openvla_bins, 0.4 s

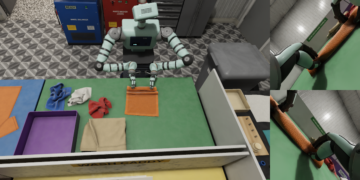R -19 -25 1403, -7 98 20, 10 20 -97, 19, tips 13 26 103, 18 56 105, 4 58 105. L 140 -17 1408, -7 98 20, 11 -19 98, 12, tips 13 -29 104, 18 -52 105, 4 -54 105. Base. Camera 1953, 5 -58 -81

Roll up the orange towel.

128 125 124 158 131 128 48 128 129 128 128 127 128 128 127 128 129 125 125 159 132 127 25 128 127 128 128 129 128 128 129 128 128 128 128
